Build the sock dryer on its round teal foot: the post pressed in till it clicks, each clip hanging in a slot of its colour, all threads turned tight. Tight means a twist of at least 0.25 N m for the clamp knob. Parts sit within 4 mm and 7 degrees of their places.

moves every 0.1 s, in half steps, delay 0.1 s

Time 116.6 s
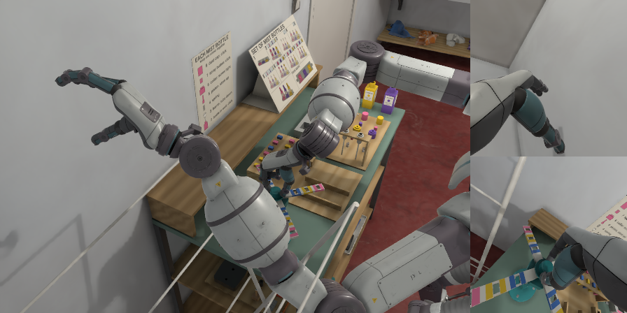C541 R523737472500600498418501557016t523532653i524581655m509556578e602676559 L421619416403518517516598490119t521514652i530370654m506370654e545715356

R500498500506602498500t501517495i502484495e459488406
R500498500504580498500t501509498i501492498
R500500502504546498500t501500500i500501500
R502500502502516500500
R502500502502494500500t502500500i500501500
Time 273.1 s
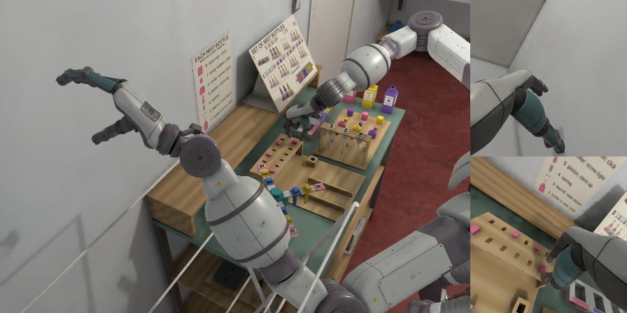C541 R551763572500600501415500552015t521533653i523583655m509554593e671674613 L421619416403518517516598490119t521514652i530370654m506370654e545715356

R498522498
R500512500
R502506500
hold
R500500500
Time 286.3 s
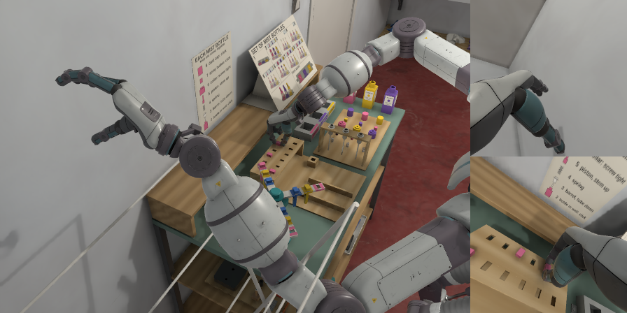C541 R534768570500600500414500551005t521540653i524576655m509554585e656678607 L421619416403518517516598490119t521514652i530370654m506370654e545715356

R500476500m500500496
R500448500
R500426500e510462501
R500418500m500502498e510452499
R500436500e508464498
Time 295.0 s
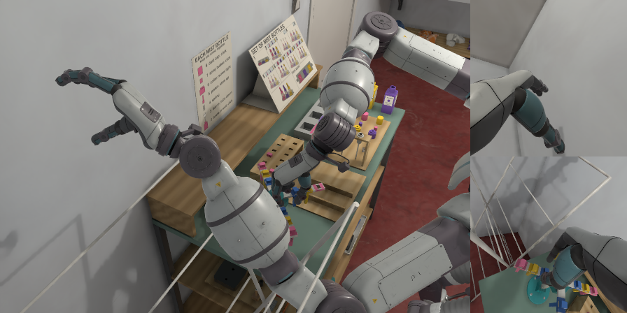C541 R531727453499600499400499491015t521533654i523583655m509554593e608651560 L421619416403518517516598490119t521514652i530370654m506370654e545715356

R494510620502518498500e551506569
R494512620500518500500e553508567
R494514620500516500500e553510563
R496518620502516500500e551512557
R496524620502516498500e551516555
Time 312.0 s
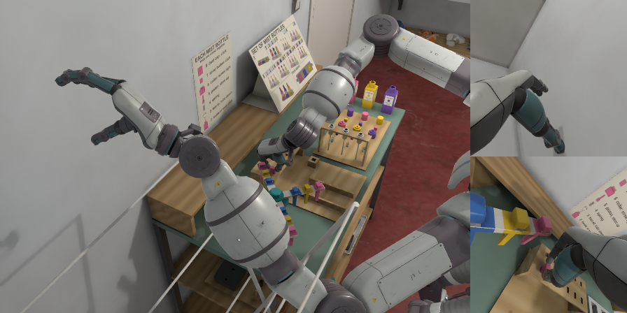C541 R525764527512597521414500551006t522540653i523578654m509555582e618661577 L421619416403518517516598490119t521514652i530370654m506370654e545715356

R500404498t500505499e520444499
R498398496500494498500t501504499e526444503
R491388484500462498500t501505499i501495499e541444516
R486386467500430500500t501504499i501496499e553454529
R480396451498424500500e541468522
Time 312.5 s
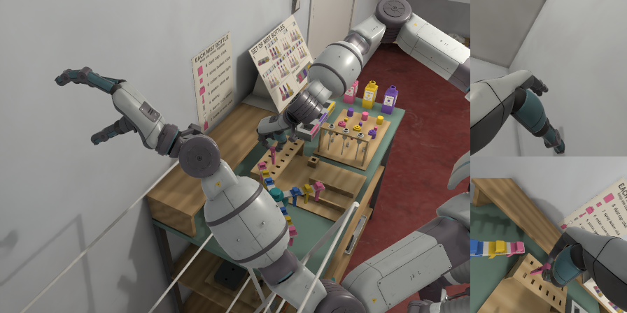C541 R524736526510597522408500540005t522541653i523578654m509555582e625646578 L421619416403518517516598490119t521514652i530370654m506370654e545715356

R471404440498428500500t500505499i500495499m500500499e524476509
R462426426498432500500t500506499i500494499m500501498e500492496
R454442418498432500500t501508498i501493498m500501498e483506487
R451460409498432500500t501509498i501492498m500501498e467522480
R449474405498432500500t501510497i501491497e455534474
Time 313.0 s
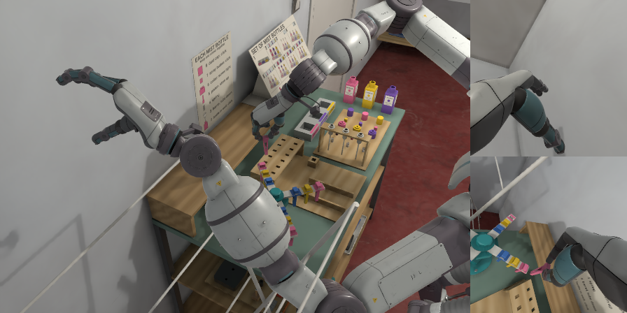C541 R516712509494597524403500475005t521541653i523578655m509556581e629640579 L421619416403518517516598490119t521514652i530370654m506370654e545715356

R449488403496432500500m500500499e444550467
R447498401496432500500m500500499e436566461
R447512403498432500500t501509498e430580452
R447518405498432502500e425586440
R452524411498434502500e427588430
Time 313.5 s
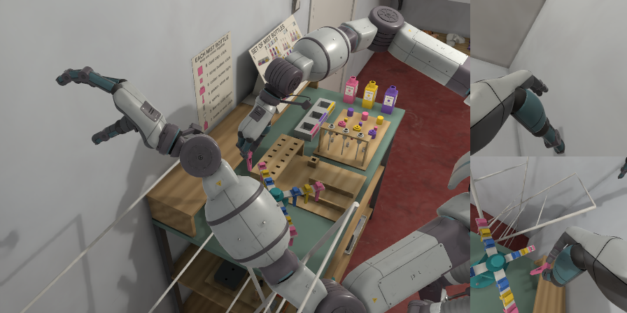C541 R503708485483597517432501427005t522542653i523578654m509556579e613654568 L421619416403518517516598490119t521514652i530370654m506370654e545715356

R456528418498434500500e432586418
R462526430498432500500e439574409
R469532442500434500500e443564401
R476528459500440502500e459532410
R483524473500450502500e470512422
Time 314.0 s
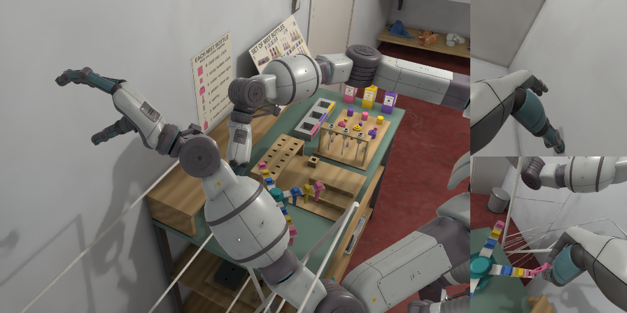C541 R490716462477597501494500400005t521541653i523578654m509556579e595675545 L421619416403518517516598490119t521514652i530370654m506370654e545715356

R491512488500464502500e477504441
R498510494500476500500
R498504498502486500500
R498504500502492500500t501506498i501494499
Rt500503499i500497500m500500501
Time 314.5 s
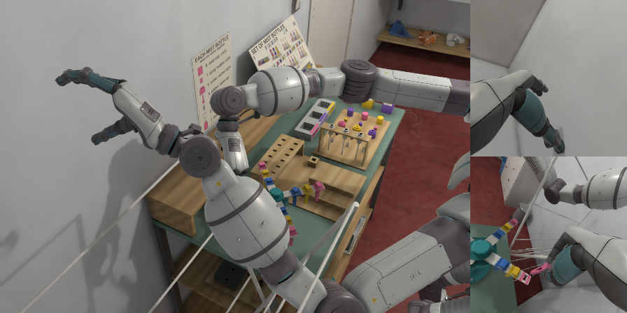C541 R488720457477597493525499403005t522541653i523578654m509556579e590678531 L421619416403518517516598490119t521514652i530370654m506370654e545715356

Rm500499502
Rt501503499m500499503
hold
Rt501504499i501494498
hold
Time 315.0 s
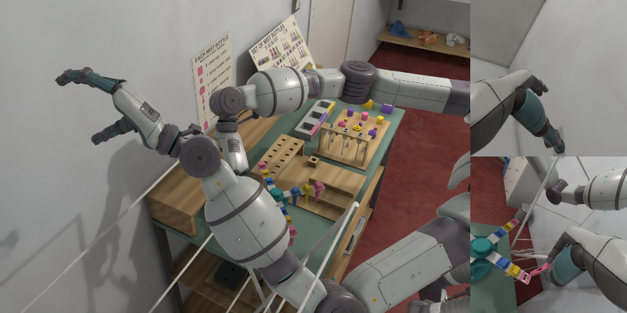C541 R488720457477597494527500404006t522541653i523579655m509555581e589678530 L421619416403518517516598490119t521514652i530370654m506370654e545715356

hold
hold
hold
R502502504
R504504508
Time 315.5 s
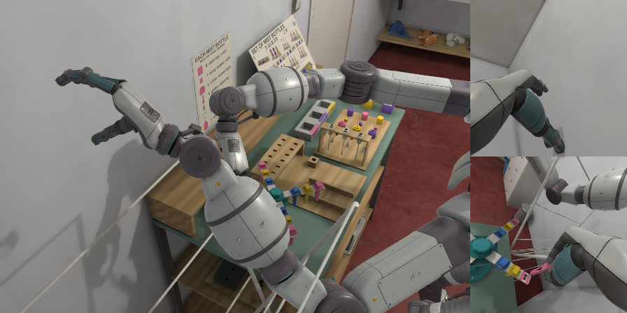C541 R488720457477597494526500404005t522540653i524578654m509555582e589678530 L421619416403518517516598490119t521514652i530370654m506370654e545715356

R503504510
R501504510
R502504508
R504504508
R502506506
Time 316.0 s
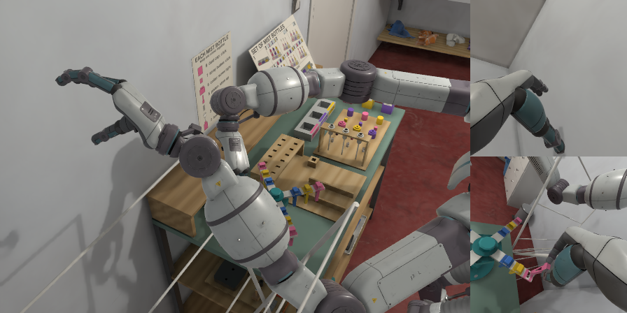C541 R489721460477597494526500404005t522540653i524578654m509555582e590679533 L421619416403518517516598490119t521514652i530370654m506370654e545715356

R500508504
R498508502
R498508500
R500510498
R500508498
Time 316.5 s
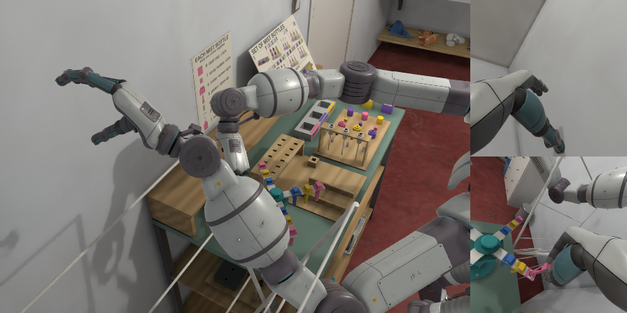C541 R488723460477597494526500404005t522540653i524578654m509555582e590680533 L421619416403518517516598490119t521514652i530370654m506370654e545715356

R500504500
hold
hold
R500522502
R500542504e502518506
R500556506e500524506
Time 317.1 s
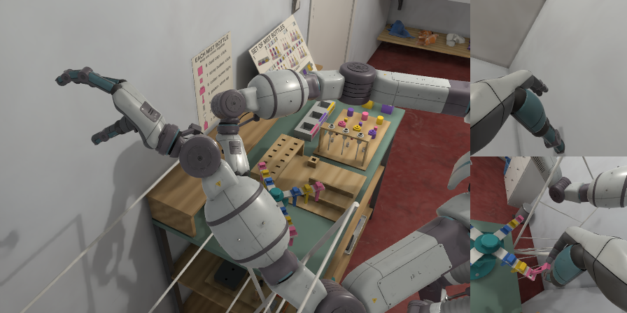C541 R488726460477597494526500404005t522540653i524578654m509555582e590682534 L421619416403518517516598490119t521514652i530370654m506370654e545715356

R498552506e500526504
R500544504e498524502
R500530502
R500518500
R500512500t500506499m500500501
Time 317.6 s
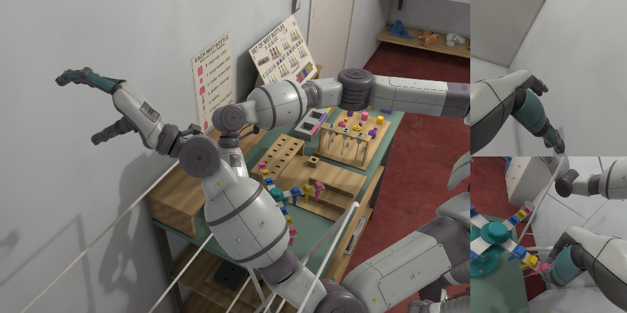C541 R488738462477597494527500404005t522540653i524578654m509555582e591688535 L421619416403518517516598490119t521514652i530370654m506370654e545715356

R498504502t500505499i501496499
R498500506
R498500506
R500500506
hold
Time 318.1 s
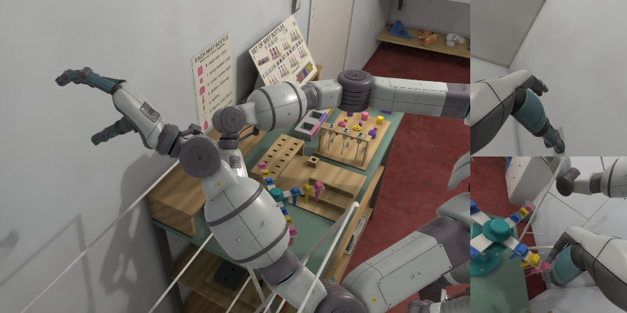C541 R488740462477597494526500404005t522541653i524578654m509555583e591689535 L421619416403518517516598490119t521514652i530370654m506370654e545715356

R500500502
hold
hold
Rt500503499i500496499
Rt500501500i500499500
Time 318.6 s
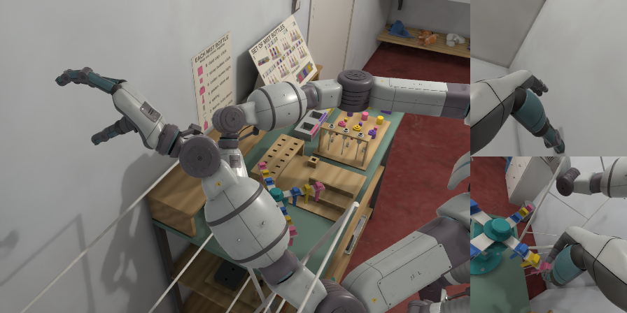C541 R488740463477597494526500404005t522541653i524578655m509555583e591689535 L421619416403518517516598490119t521514652i530370654m506370654e545715356

Rt500499500i500501500
hold
Rt500499500i500501500
Rt500499500i500501500
Rt500498500i500502500
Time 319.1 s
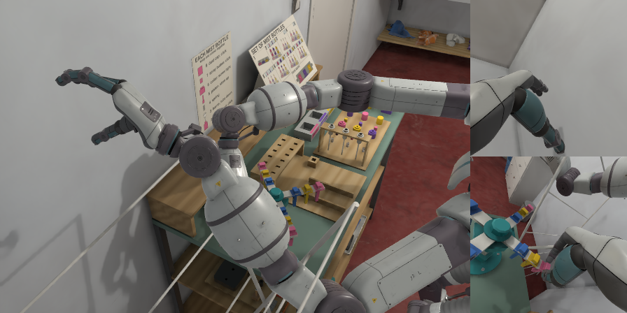C541 R488740463477597494526500404008t521539653i524580655m509555583e591689535 L421619416403518517516598490119t521514652i530370654m506370654e545715356

hold
R500496500t500497500m500500502
R500480500t500496500i499502500m500499506
R502464502500504500500i499501500m500500507
R513468515498528500500t500495500i499504500m500500503e525478563
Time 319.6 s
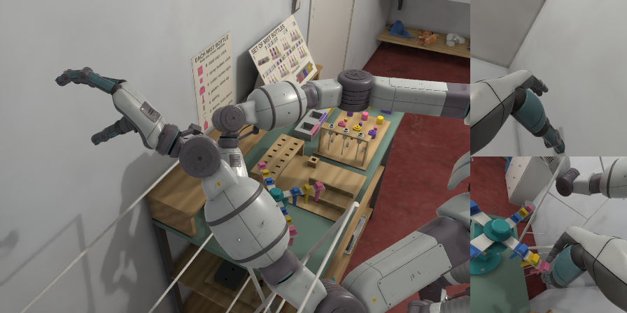C541 R488738463477597494526500404012t521536653i524582655m509554585e591688535 L421619416403518517516598490119t521514652i530370654m506370654e545715356

R527482529494554502500t500498500i499502500m500500503e546476615
R545490552492566502500t500496500i499503500m500500503e567470642
R562488573490568499500t500495500i499503500e585456647
R576490586488566499500m500500502e597444641
R581488592490560499500i500501500e602432623
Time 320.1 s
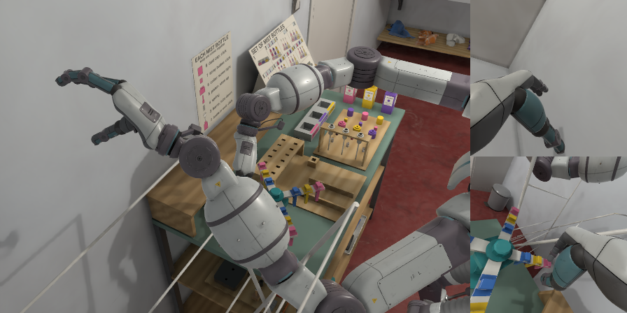C541 R496732473475597501481496402020t521530653i522587655m509554592e604679562 L421620416403518517516598490119t521514652i530370654m506370654e545715356

R585492594490556497500e603428603
R583492594490554495500e600422583
R581494596492552494500e602426571
R581494596492550494500e599442561
R579494596492552494500e599458557
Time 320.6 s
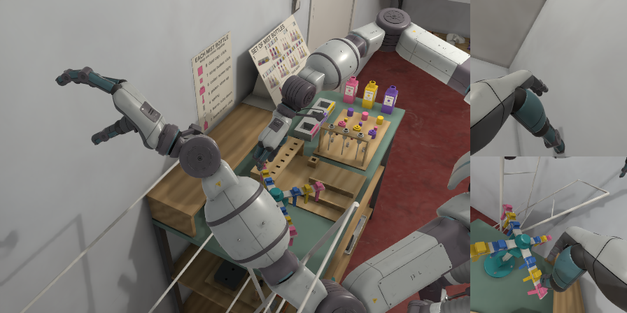C541 R519730499478597505434489426023t521528653i522588655m509554593e631659589 L421619416403518517516598490119t521514652i530370654m506370654e545715356

R579494596492552494500e596474551
R579492594492554492500e596486549
R579494594492556492500e594496545
R575496594493560490500e588500539
R571496590491564488500e577496528
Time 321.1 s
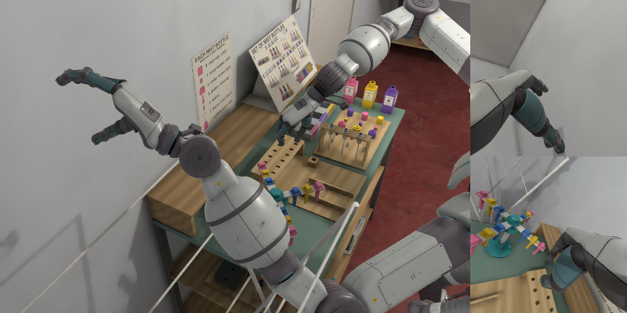C541 R541728525486599506406489467023t521528653i522588655m509554593e659653604 L421619416403518517516598490119t521514652i530370654m506370654e545715356

R556496573491562488500e551492515
R537496550493556488500e524490505
R521500529495544490500e500488496
R509500514496532492500
R502502506498520494500
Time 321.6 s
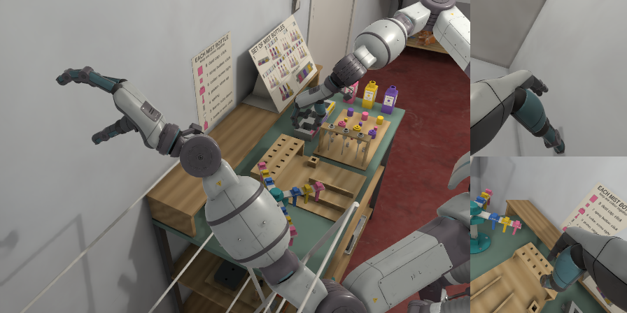C541 R555727542497600501402497519023t521527653i522588655m509554593e672652608 L421619416403518517516598490119t521514652i530370654m506370654e545715356

R500500502500510496500
R500500502
R500500500500502498500
hold
R500500500
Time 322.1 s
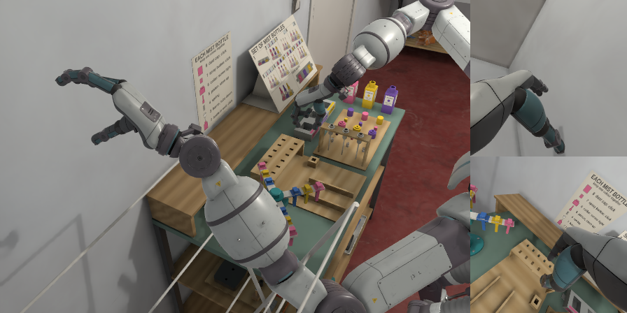C541 R555727543500600500404500528023t521527653i522588655m509554593e670651608 L421619416403518517516598490119t521514652i530370654m506370654e545715356

hold
hold
hold
hold
hold
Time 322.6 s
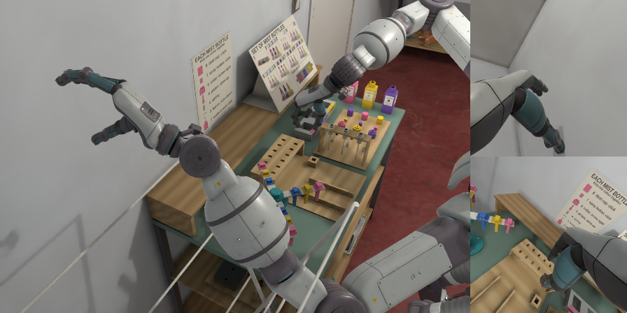C541 R556727543500600500404500529023t521527653i522588655m509554593e670651607 L421619416403518517516598490119t521514652i530370654m506370654e545715356

hold
hold
hold
hold
hold
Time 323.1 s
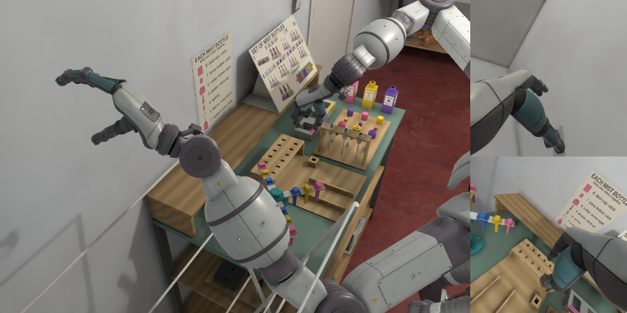C541 R555727543500600500404500529023t521527653i522588655m509554593e670651607 L421619416403518517516598490119t521514652i530370654m506370654e545715356

done
